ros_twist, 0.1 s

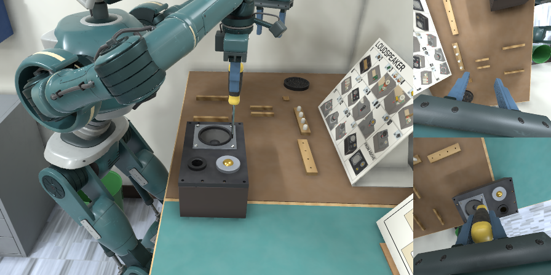R 393 -29 299, 0 1 -100, 25 -97 -1, 29. L 386 313 310, 1 -1 -100, -100 6 -1, 52. Base. Camera 610 -732 656, -31 76 -57, 93 38 0

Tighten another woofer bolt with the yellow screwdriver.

right_twist: {linear: {x: -0.054, y: -0.026, z: -0.028}, angular: {x: 0.00, y: 0.00, z: 0.00}}
right_gripper: {position: 0.000}
left_twist: {linear: {x: 0.000, y: 0.000, z: 0.000}, angular: {x: 0.00, y: 0.00, z: 0.00}}
left_gripper: {position: 0.052}
cmd_vel: {linear: {x: 0.000, y: 0.000}, angular: {z: 0.00}}
